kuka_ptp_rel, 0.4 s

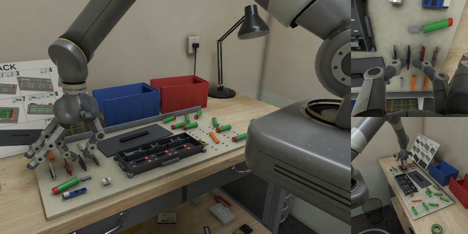R joints -15 49 21 91 -32 48 -53, 586 312 56, 1 6 -100, 12 99 6, 14, tips 0 -20 175, 30 122 159, 0 17 178, -30 122 159. Torso joints 835. Base. Camera -79 515 436, 71 -59 -39, -64 -77 1

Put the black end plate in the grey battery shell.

PTP_REL {A1 -0.27, A2 1.35, A3 -0.37, A4 -0.26, A5 -0.12, A6 -1.28, A7 0.63}
GRIP(14.1)
